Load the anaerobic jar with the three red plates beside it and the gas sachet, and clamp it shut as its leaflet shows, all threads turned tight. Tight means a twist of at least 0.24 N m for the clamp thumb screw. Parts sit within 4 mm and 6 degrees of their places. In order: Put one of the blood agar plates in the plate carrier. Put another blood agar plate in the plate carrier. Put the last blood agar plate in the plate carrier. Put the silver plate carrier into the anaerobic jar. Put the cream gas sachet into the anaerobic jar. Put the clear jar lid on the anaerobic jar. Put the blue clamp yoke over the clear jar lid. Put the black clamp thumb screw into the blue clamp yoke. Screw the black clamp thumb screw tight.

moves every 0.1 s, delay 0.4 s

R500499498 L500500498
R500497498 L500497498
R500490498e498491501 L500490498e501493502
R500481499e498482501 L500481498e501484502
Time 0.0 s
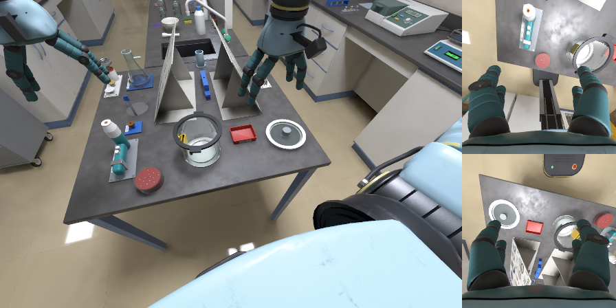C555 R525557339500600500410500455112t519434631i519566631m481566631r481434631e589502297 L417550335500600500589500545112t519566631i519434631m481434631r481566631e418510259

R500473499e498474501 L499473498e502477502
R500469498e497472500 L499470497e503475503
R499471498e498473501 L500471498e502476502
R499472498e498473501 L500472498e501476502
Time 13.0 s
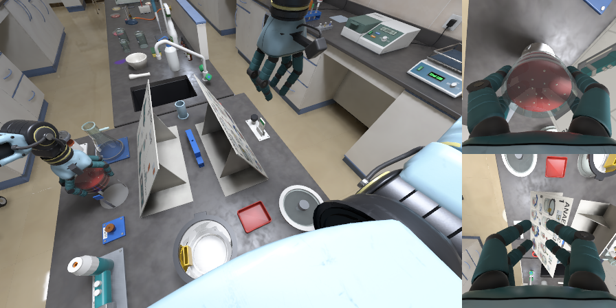C555 R525556338500600500411500455021t519482631i519519631m481519631r481481631e590502297 L389629318500600500562500579078t518547631i519453631m481454632r481546632e389544247

Li501521499m501518499r501481499
Li501521499m501518499r501481499
hold
hold
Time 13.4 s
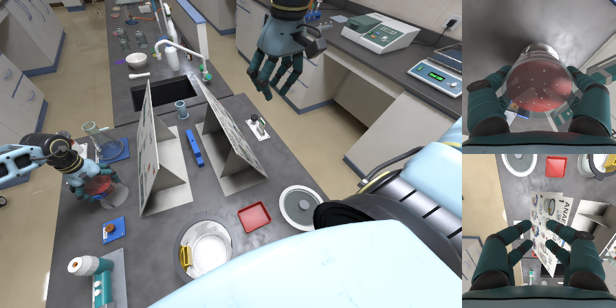C555 R525556338500600500410500455021t519482631i519519631m481519631r481481631e590502297 L389638317500600500563500578078t518547631i519453631m481454632r481546632e389548248

L501502497
L502506496
L502509496e502502503
L501511497
L500515499
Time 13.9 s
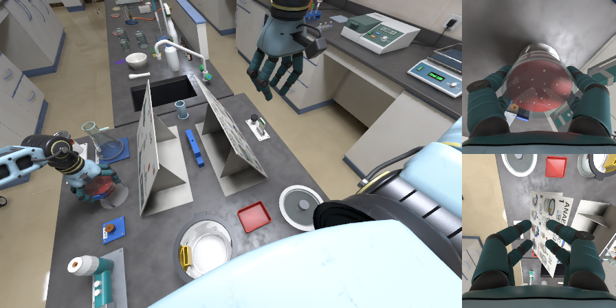C555 R525556338500600500411500455021t519482631i519519631m481519631r481481631e590502297 L389639317500600500562500578078t518547631i519453631m481454632r481546632e389548248

L501520499
L501523499
L501524499
L500522499
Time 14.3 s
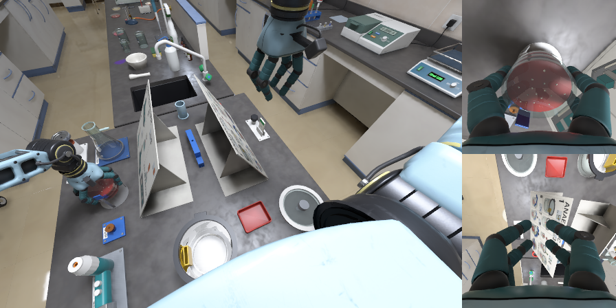C555 R525557338500600500411500455021t519482631i519519631m481519631r481481631e590502297 L389642316500600500562500578078t518547631i519453631m481454632r481546632e390549249

L500517499
L500510498
hold
L501500499
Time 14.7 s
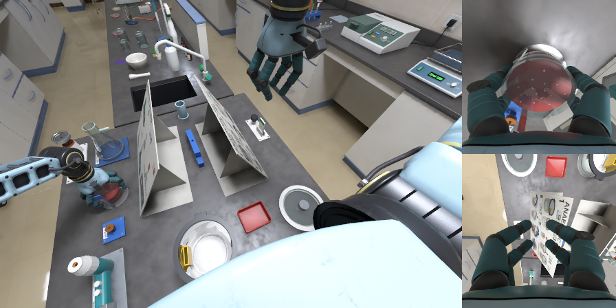C555 R525557338500600500410500455021t519482631i519519631m481519631r481481631e590502297 L389651316500600500562500578078t518547631i519453631m481454632r481546632e391554251

hold
hold
Lt500494500i501511500m501509500r501491500
L500499499t500501500i500501500m500501500r500501500
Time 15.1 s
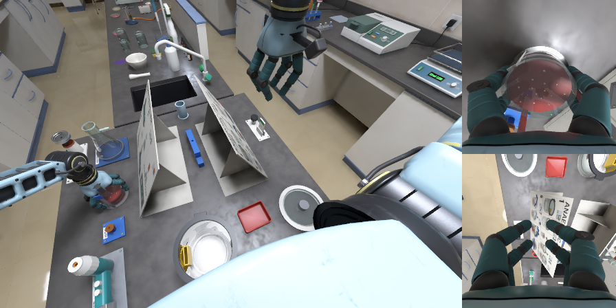C555 R525557338500600500411500455021t519482631i519519631m481519631r481481631e590502297 L389655316500600500562500578078t518547631i519453631m481454632r481546632e392557252

Lt500502500i500498500m500498500r500502500
Lt500504500i500496500m500496500r500504500
L501498499t500507500i500493500m500492500r500507500
L501496499i500493500m500492500r500508500
L500488499i500496500r500505500
L500478499t500501500m500498500
L500465499
L500454498
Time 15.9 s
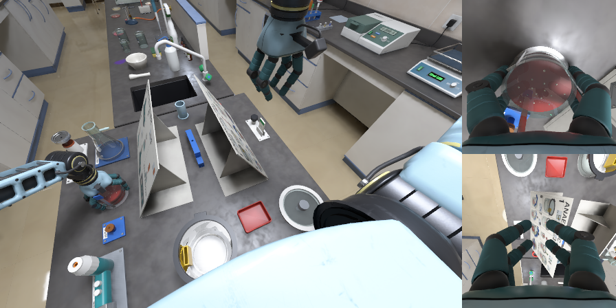C555 R525557339500600500411500455021t519482631i519519631m481519631r481481631e590502297 L389654316500600500562500578087t519552631i519449631m481450631r481550632e392557252

L500449498
L501449499
L501458499e498478495
L500468499
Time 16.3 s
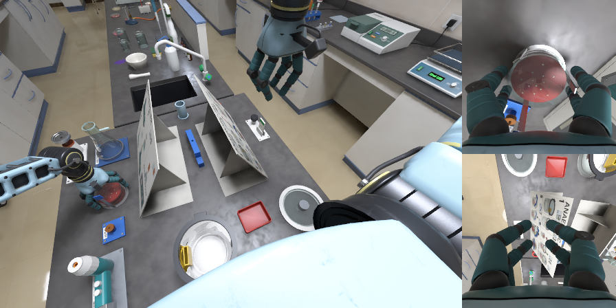C555 R525557338500600500411500455021t519482631i519519631m481519631r481481631e590502297 L389648316499600500562500578095t519556631i519445631m481445632r481555632e391553250

L500481499
hold
hold
hold
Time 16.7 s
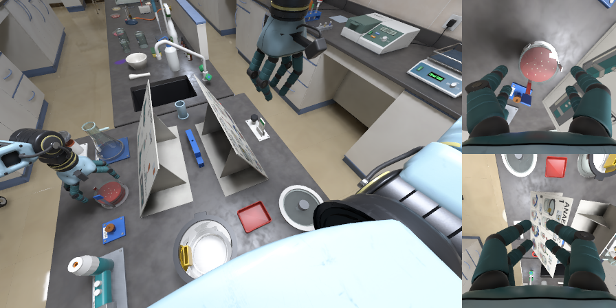C555 R525557339500600500411500455021t519482631i519519631m481519631r481481631e590502298 L389631316499600501563500578095t519556631i519445631m481445632r481555632e388544246

hold
hold
hold
L501499498
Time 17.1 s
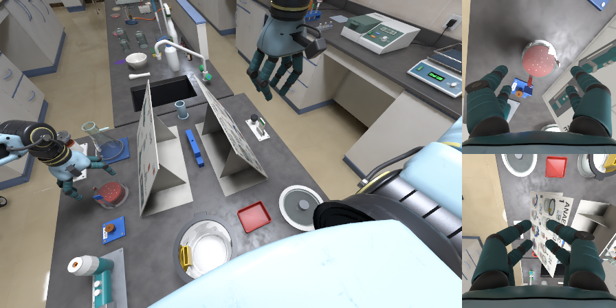C555 R525557339500600500410500455021t519482631i519519631m481519631r481481631e590502297 L389626316500600500562500578095t519556631i519445631m481445632r481555632e388541245

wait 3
L501494497500496500500t500494500i500505500m500505500r500496500
L502489496500490500500t500488500i500511500m500511500r500490500
L502489495500479500500t500489500i500511500r500490500
L502493494500468500500t500489500i500511500m500510500r500490500e498499496
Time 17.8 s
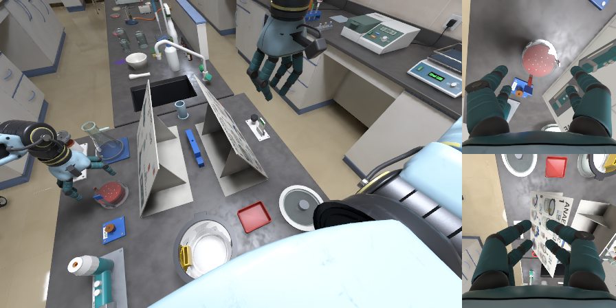C555 R525557339500600500411500455021t519482631i519519631m481519631r481481631e590502297 L389626316500600500562500578095t519556631i519445631m481445632r481555632e388541245

L502497494500456500500t500489500i500511500m500510500r500490500e497504496
L502499494500447500500t500488500i500511500m500511500r500490500e498502497
L502500494500441500500t500488500i500511500m500511500r500489500
L502500494500438500500t500489500i500512500m500511500r500489500
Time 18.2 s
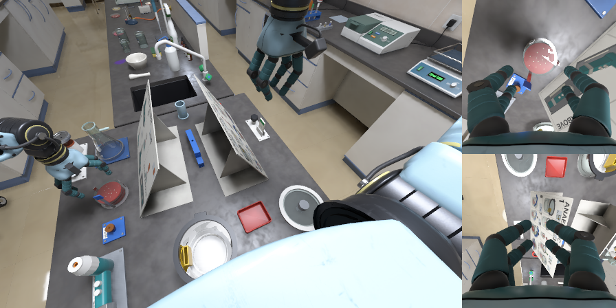C555 R525557338500600500410500455021t519482631i519519631m481519631r481481631e590502297 L390623315500600500549500587074t519544631i519454631m481454632r481546632e387539244

L502500494500436500500t500495500i500510500m500511500r500488500
L502501495500436499500t500496499i500506499m500506499r500494499e498505498
L502501495500436499500i500502499m500502499r500498499
L502501495500436500500t500494499i500508498m500507498r500493498
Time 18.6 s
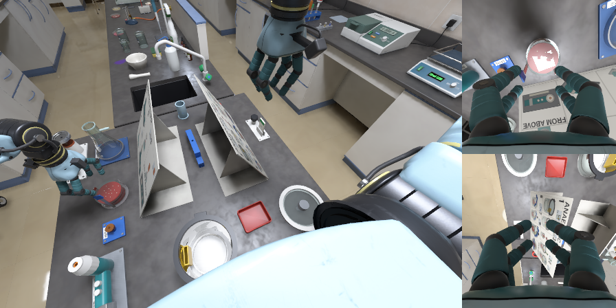C555 R525557339500600500411500455021t519482631i519519631m481519631r481481631e590502297 L390623313499600500487500599047t519530631i519467632m481466632r481535632e386539242

L502501494500437500500t500501500i500501500m500501500r500499500
L502501494500439500500t500495499i500509498m500510498r500490498
L502501494500445500500t500502501i500498501m500499501r500500501e498504497
L502500495500453500500
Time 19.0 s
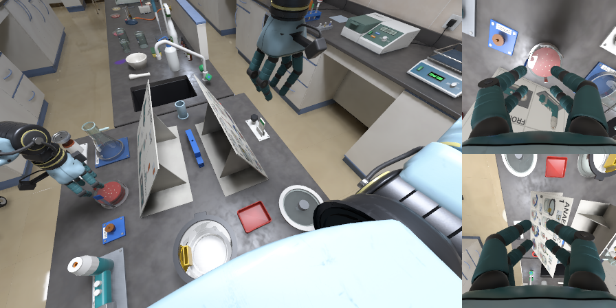C555 R525557339500600500411500455021t519482631i519519631m481519631r481481631e590502298 L391623312500600500421500561034t519524631i519474631m481473631r481527631e386540241

L502500495500464499500
L501499496500474500500r500502500
L501499497500485500500
hold
